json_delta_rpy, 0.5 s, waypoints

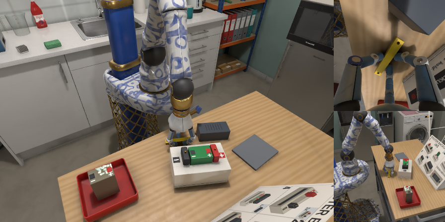R 361 -153 13, 1 0 -100, 79 -61 1, 27, tips 0 -24 144, 18 10 143, -18 10 143. Camera 686 -561 623, -52 54 -66, 72 69 0

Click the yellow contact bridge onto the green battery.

{"arm": {"position": {"x": -1.2, "y": 0.3, "z": 2.7}, "rotation": {"roll": -0.2, "pitch": -0.3, "yaw": 0.0}, "grip": 0.25, "thumb": {"thumb_x": 0.0, "thumb_y": -1.1, "thumb_z": 1.7}, "index": {"index_x": 2.8, "index_y": 1.8, "index_z": 3.1}, "middle": {"middle_x": -2.8, "middle_y": 1.9, "middle_z": 3.0}}}
